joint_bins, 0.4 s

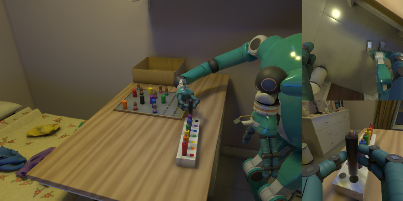R joints 50 58 -38 97 143 -52 3, 467 -69 892, -3 99 -15, 100 3 -1, 15, tips 0 -16 145, 12 16 146, -12 16 146. L joints 112 109 -87 125 -75 83 -51, 375 378 955, 0 0 -100, 0 -100 0, 126, tips 0 75 145, 12 -74 147, -12 -74 147. Torso joints 420. Camera 706 899 1411, -5 -90 -44, -100 8 -4

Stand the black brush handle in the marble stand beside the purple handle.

122 118 128 117 124 124 114 0 128 128 128 128 128 128 128 128 128 128 128 128 128 128 128 128 255 128 128 128 128 128 128 128 128 128 128
